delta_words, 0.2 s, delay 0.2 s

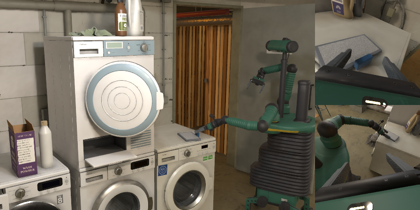R 904 495 3168, -48 59 -65, -87 -28 39, 110. L 350 796 2829, -78 46 42, 48 0 88, 95. Base. Camera 851, 0 20 98, 100 0 0

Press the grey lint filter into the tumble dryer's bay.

R right 0 tipaway 0 L right 1 down 4 tipaway 1 ccw 17 tipleft 4 B500500500
